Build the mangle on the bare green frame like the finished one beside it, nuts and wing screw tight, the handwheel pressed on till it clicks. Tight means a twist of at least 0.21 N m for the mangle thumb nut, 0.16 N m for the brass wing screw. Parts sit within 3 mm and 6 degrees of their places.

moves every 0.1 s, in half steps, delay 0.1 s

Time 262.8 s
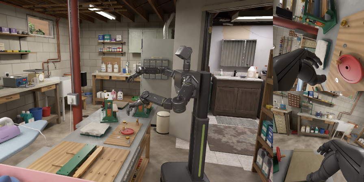C512 R482591807465588469425493566064t513501604i518577606m503578606r490578602l477577591e591557810 L489628614471586458586504449026t512480605i520441605m505441605r492467556l482467550e574591569

L492564348498450496500
L492564348496450498500
L494562354496452498500
L495558365496454498500
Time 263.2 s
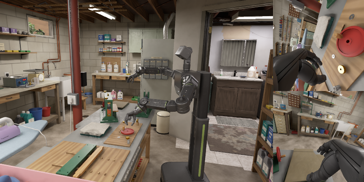C512 R482591807465588469425493566064t513501604i518577606m503578606r490578602l477577591e591557810 L487639589486586451597502475026t512480605i520441605m505441605r492467556l482467550e580591566

L496550387498462498500
L498538411498470498500
L500524444
L501512472500490500500
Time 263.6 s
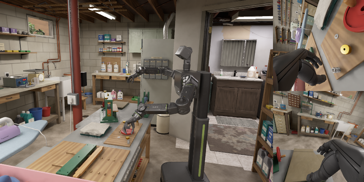C512 R482591807465588469425493566064t513501604i518577606m503578606r490578602l477577591e591557810 L487647571498586449600500495026t512480605i520441605m505441605r492467556l482467550e581593566

hold
hold
hold
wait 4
L502500502
